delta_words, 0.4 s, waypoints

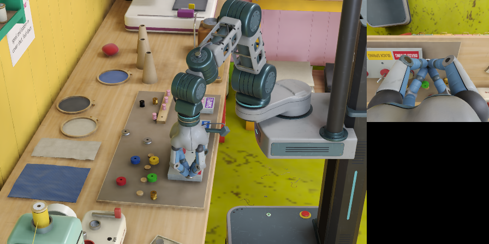R 3 1029 1376, 0 100 0, -79 0 -61, 7, tips 0 -14 156, 14 0 156, 0 12 156, -13 0 156. Base. Camera 1096, -1 54 84, 100 1 0

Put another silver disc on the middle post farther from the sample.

R left 14 up 35 away 79 tipaway 0 close 7t500512493i480500487m500479487r520500488 B500500500
